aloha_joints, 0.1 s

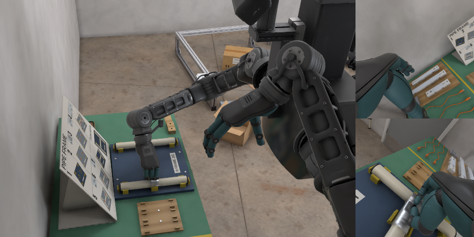R joints 22 46 -36 102 83 -78 -69, 427 -198 800, 0 -2 -100, -17 98 -2, 0, tips 18 35 106, 19 56 108, 6 43 74, -10 40 66. L joints 120 71 -56 135 108 -110 66, 294 247 1296, 0 0 -100, -100 0 0, 96, tips 15 12 123, 21 -106 124, 4 -106 125, -13 -107 122. Torso joints 338. Base. Camera 544 908 1848, -15 -80 -58, -99 17 2
[2.088, 1.247, -0.972, 2.356, 1.891, -1.928, 1.156, 1.00, 0.015, 0.012, 0.123, 0.021, -0.106, 0.124, 0.004, -0.106, 0.125, -0.013, -0.107, 0.122, 0.386, 0.811, -0.636, 1.786, 1.452, -1.369, -1.206, 0.00, 0.018, 0.035, 0.106, 0.019, 0.056, 0.108, 0.006, 0.043, 0.074, -0.010, 0.040, 0.066, 0.338, 0.000, 0.000, 0.000]

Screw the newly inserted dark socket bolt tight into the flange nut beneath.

[2.087, 1.250, -0.972, 2.358, 1.890, -1.927, 1.155, 1.00, 0.015, 0.012, 0.123, 0.021, -0.106, 0.124, 0.004, -0.106, 0.125, -0.013, -0.107, 0.122, 0.201, 0.870, -0.525, 1.941, 1.255, -1.123, -0.744, 0.00, 0.018, 0.039, 0.104, 0.019, 0.053, 0.106, 0.006, 0.043, 0.071, -0.010, 0.040, 0.063, 0.339, 0.000, 0.000, 0.000]
